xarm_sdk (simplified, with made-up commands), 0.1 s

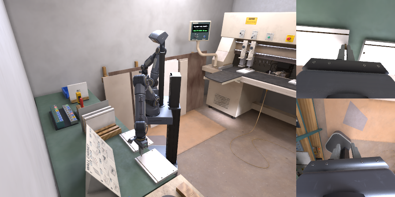R 150 -418 156, 1 0 -100, -71 -71 0, 34. L 127 629 51, 0 0 -100, 59 -81 0, 6. Base. Camera 43 1611 946, 3 -90 -43, -100 -3 -1
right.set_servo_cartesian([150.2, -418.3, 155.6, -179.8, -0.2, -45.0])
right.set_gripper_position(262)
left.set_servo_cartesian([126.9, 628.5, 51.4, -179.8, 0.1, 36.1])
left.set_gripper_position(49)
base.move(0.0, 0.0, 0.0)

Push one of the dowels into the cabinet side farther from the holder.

right.set_servo_cartesian([150.1, -418.2, 155.6, -179.8, -0.1, -45.0])
left.set_servo_cartesian([126.9, 629.0, 45.9, -179.7, 0.1, 36.1])
left.set_gripper_position(0)
base.move(-0.1, -0.1, 0.0)
